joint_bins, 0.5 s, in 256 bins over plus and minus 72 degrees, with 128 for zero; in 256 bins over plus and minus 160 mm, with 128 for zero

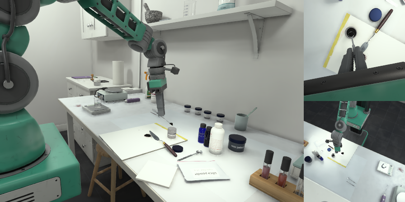R joints -17 10 38 72 14 56 57, 577 96 113, 10 -11 -99, -79 -61 -1, 8. Torso joints 450. Camera 84 -476 348, 59 77 -24, 80 -60 4

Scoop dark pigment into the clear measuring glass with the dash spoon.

129 131 127 125 127 130 130 0 128
